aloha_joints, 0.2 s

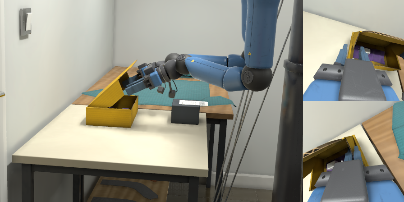R joints 0 -13 104 -7 -29 22, 548 -226 121, 88 -6 -48, -18 -96 -21, 8. L joints -43 -9 104 -49 -54 62, 499 15 147, 88 2 -47, 5 -100 6, 38. Torso joints 758. Base. Camera 261 1841 510, 8 -97 -21, -99 -9 4
[-0.743, -0.149, 1.819, -0.851, -0.941, 1.080, 0.41, -0.007, -0.226, 1.809, -0.129, -0.514, 0.392, 0.08, 0.758, 0.000, 0.000, 0.000]

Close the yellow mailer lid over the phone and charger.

[-0.750, -0.153, 1.825, -0.854, -0.949, 1.070, 0.41, -0.005, -0.226, 1.809, -0.119, -0.515, 0.388, 0.07, 0.758, 0.000, 0.000, 0.000]
